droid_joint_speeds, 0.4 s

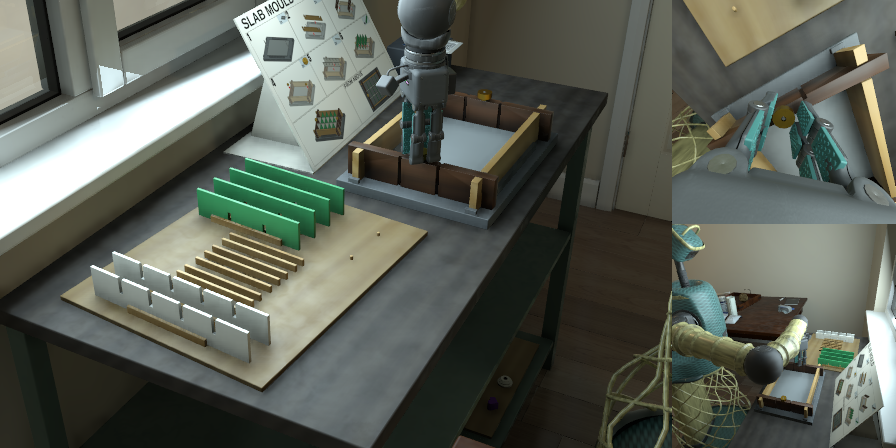R joints 94 37 80 118 90 82 -128, 618 -45 101, -1 -1 -100, 47 -88 0, 29. Torso joints 590. Camera 451 1269 754, 20 -83 -52, -97 -23 0

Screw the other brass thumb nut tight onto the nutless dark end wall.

[0.00, 0.00, 0.01, 0.00, 0.00, 0.01, -0.39, 0.74, -0.001]
